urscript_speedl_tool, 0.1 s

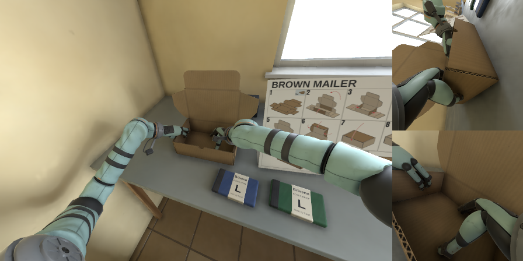R 20 444 422, -47 88 6, 0 -7 100, 81, tips 14 -9 102, 18 88 105, 3 89 105. L -117 424 462, 20 84 50, -96 27 -6, 4, tips 8 -36 103, 18 -49 104, 4 -57 105. Base. Head 29 28. Camera 460, -8 65 76, 99 12 0

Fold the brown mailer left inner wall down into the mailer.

speedl(in_tool([0.000, 0.000, 0.000, 0.00, 0.00, 0.00]), a=5) # right
rq_move(35) # right
set_thumb([0.000, 0.000, 0.000]) # right
set_index([0.000, 0.000, 0.000]) # right
set_middle([0.000, 0.000, 0.000]) # right
speedl(in_tool([0.013, 0.007, 0.024, 0.00, 0.00, 0.00]), a=5) # left
rq_move(255) # left
set_thumb([0.003, 0.027, 0.015]) # left
set_index([0.002, -0.021, 0.007]) # left
set_middle([0.001, -0.012, 0.003]) # left
set_base([0.000, 0.000, 0.00])
set_head([0.00, 0.00])
